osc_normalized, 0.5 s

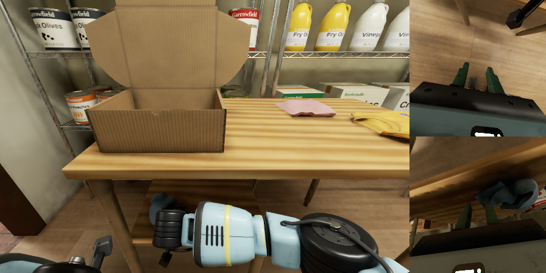R 656 70 500, 62 -5 -78, 8 100 0, 29. L 399 154 581, 18 0 -98, -1 -100 0, 40. Base. Head 0 28. Camera 307 0 1017, 88 0 -47, 0 -100 0

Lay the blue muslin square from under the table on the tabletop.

[0.128, 0.046, -0.107, 0.008, 0.102, 0.019, 0.47, 0.000, 0.000, 0.000, 0.000, 0.000, 0.000, 0.28, 0.000, 0.000, 0.000, 0.000, 0.000]
